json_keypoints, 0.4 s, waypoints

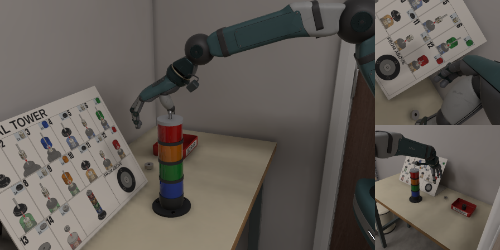R 678 -91 168, 4 -14 -99, 100 2 4, 72, tips 15 3 124, 24 90 126, 6 90 125. Camera 483 840 506, 11 -93 -34, -99 -11 0
{"arm": {"points": [673.4, -74.3, 286.8, 632.2, -92.2, 166.4, 724.1, -90.4, 169.8], "thumb": [15.4, 3.3, 124.3], "index": [23.7, 90.3, 125.5], "middle": [6.1, 90.2, 125.4]}}

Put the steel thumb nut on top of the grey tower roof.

{"arm": {"points": [711.8, -156.5, 177.3, 667.4, -145.1, 57.2, 756.4, -168.1, 57.3], "thumb": [15.5, 3.3, 124.3], "index": [23.4, 91.0, 125.4], "middle": [6.1, 91.0, 125.3]}}
